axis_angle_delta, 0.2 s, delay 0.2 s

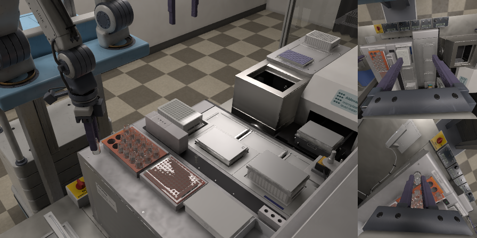R 620 -131 1088, 1 0 -100, -73 69 0, 19. L 556 256 1320, 0 0 -100, 0 100 0, 80. Camera 1256 -410 1672, -58 54 -61, 68 73 0

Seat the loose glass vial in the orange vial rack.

right position: -0.5 2.9 4.0; rotation: 0.02 0.01 -1.00 13.8; gripper: 1.3
left position: 0.0 0.0 0.0
